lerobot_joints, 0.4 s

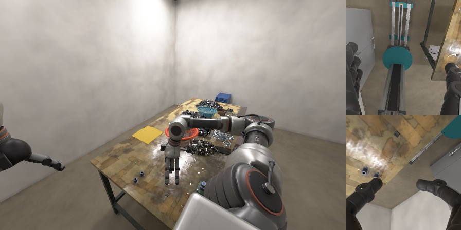R joints 118 100 -125 118 -89 75 64, 370 -445 251, 13 19 -97, -70 71 5, 48, tips 0 -41 139, 23 102 129, 0 25 131, -23 102 129. L joints 106 5 -91 65 -75 97 -29, 557 -41 451, 0 0 -100, 0 -100 0, 126, tips 0 76 145, 23 -74 147, 0 -74 147, -23 -74 147. Torso joints 775. Base. Camera 100 -77 776, 49 -75 -44, -84 -54 0
{"right_j1.pos": 117.9, "right_j2.pos": 100.5, "right_j3.pos": -125.0, "right_j4.pos": 118.2, "right_j5.pos": -89.4, "right_j6.pos": 75.2, "right_j7.pos": 63.7, "right_grip.pos": 38, "right_thumb_x.pos": 0.0, "right_thumb_y.pos": -40.8, "right_thumb_z.pos": 139.4, "right_index_x.pos": 23.0, "right_index_y.pos": 102.2, "right_index_z.pos": 129.2, "right_middle_x.pos": 0.0, "right_middle_y.pos": 25.3, "right_middle_z.pos": 130.6, "right_ring_x.pos": -23.0, "right_ring_y.pos": 102.2, "right_ring_z.pos": 129.2, "left_j1.pos": 106.4, "left_j2.pos": 4.9, "left_j3.pos": -91.5, "left_j4.pos": 65.3, "left_j5.pos": -75.1, "left_j6.pos": 96.7, "left_j7.pos": -28.9, "left_grip.pos": 100, "left_thumb_x.pos": 0.0, "left_thumb_y.pos": 75.7, "left_thumb_z.pos": 144.9, "left_index_x.pos": 23.0, "left_index_y.pos": -74.1, "left_index_z.pos": 146.5, "left_middle_x.pos": 0.0, "left_middle_y.pos": -74.1, "left_middle_z.pos": 146.5, "left_ring_x.pos": -23.0, "left_ring_y.pos": -74.1, "left_ring_z.pos": 146.5, "t1.pos": 775.3, "forward.pos": 0.0, "left.pos": 0.0, "turn_left.pos": 0.0}

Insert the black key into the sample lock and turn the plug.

{"right_j1.pos": 102.4, "right_j2.pos": 96.4, "right_j3.pos": -125.0, "right_j4.pos": 110.2, "right_j5.pos": -81.5, "right_j6.pos": 60.0, "right_j7.pos": 38.1, "right_grip.pos": 25, "right_thumb_x.pos": 0.0, "right_thumb_y.pos": -26.6, "right_thumb_z.pos": 128.9, "right_index_x.pos": 23.0, "right_index_y.pos": 102.4, "right_index_z.pos": 128.9, "right_middle_x.pos": 0.0, "right_middle_y.pos": 21.7, "right_middle_z.pos": 130.6, "right_ring_x.pos": -23.0, "right_ring_y.pos": 102.4, "right_ring_z.pos": 128.9, "left_j1.pos": 106.4, "left_j2.pos": 4.9, "left_j3.pos": -91.5, "left_j4.pos": 65.2, "left_j5.pos": -75.1, "left_j6.pos": 96.7, "left_j7.pos": -29.0, "left_grip.pos": 100, "left_thumb_x.pos": 0.0, "left_thumb_y.pos": 75.7, "left_thumb_z.pos": 144.9, "left_index_x.pos": 23.0, "left_index_y.pos": -74.1, "left_index_z.pos": 146.5, "left_middle_x.pos": 0.0, "left_middle_y.pos": -74.1, "left_middle_z.pos": 146.5, "left_ring_x.pos": -23.0, "left_ring_y.pos": -74.1, "left_ring_z.pos": 146.5, "t1.pos": 775.0, "forward.pos": -0.1, "left.pos": 0.0, "turn_left.pos": 0.0}
